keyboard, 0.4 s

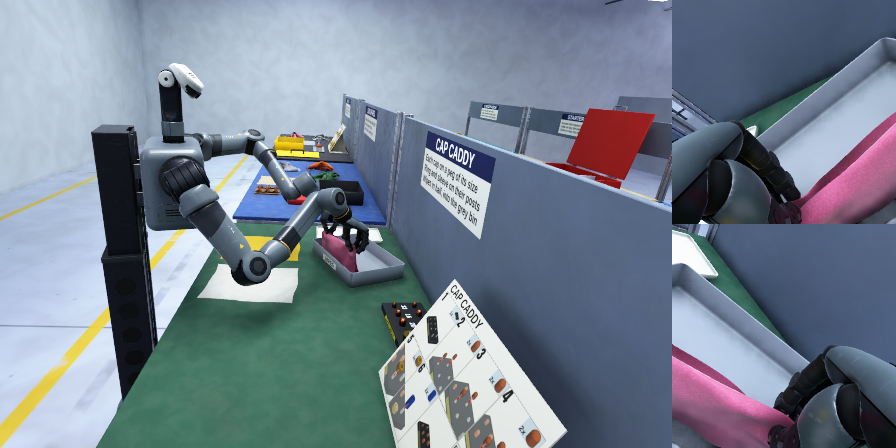R 95 544 1307, 0 100 0, 89 0 45, 1, tips 18 40 122, 24 57 124, 6 58 124, -13 53 121. L 8 547 1481, 0 100 0, -89 0 -45, 0, tips 18 -38 122, 24 -54 125, 6 -54 123, -14 -43 57. Base. Camera 665, 2 33 94, 100 -6 0

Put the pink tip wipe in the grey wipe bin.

R> d7 f16 w4 x1 L> d7 f17 w3
